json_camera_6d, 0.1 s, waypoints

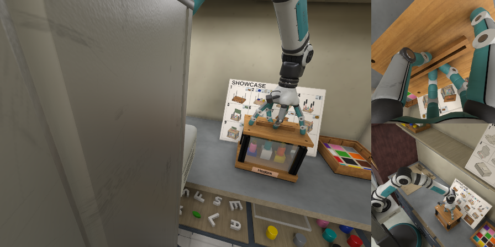R 350 1 675, -5 89 45, 32 -42 85, 18, tips 0 -18 146, 89 -29 145, 12 13 146, -10 13 146, -89 -29 145. Base. Camera 486, 6 -89 -46
{"arm": {"position": [0.350, 0.001, 0.675], "rotation": [-0.947, -0.184, 0.265, 0.319, -0.418, 0.851], "gripper": 0.018, "thumb": [0.000, -0.018, 0.146], "index": [0.089, -0.029, 0.145], "middle": [0.012, 0.013, 0.146], "ring": [-0.010, 0.013, 0.146], "little": [-0.089, -0.029, 0.145]}, "base": [0.000, 0.000, 0.000]}

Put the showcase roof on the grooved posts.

{"arm": {"position": [0.350, 0.001, 0.675], "rotation": [-0.943, -0.198, 0.268, 0.328, -0.417, 0.847], "gripper": 0.014, "thumb": [0.000, 0.010, 0.127], "index": [0.089, -0.029, 0.145], "middle": [0.017, -0.007, 0.137], "ring": [-0.014, -0.008, 0.137], "little": [-0.089, -0.029, 0.145]}, "base": [0.000, 0.001, 0.000]}
